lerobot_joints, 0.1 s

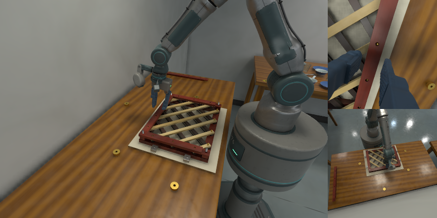R joints 15 28 113 -2 32 100, 538 -137 104, 11 -5 -99, 92 -38 12, 37. Torso joints 202. Base. Camera 522 604 576, -3 -83 -56, -100 2 2
{"j1.pos": 14.6, "j2.pos": 28.1, "j3.pos": 112.7, "j4.pos": -2.2, "j5.pos": 32.2, "j6.pos": 100.0, "grip.pos": 41, "t1.pos": 202.1, "forward.pos": 0.0, "left.pos": 0.0, "turn_left.pos": 0.0}

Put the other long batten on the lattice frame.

{"j1.pos": 14.6, "j2.pos": 27.7, "j3.pos": 112.6, "j4.pos": -2.2, "j5.pos": 32.8, "j6.pos": 99.9, "grip.pos": 41, "t1.pos": 202.1, "forward.pos": 0.0, "left.pos": 0.0, "turn_left.pos": 0.0}
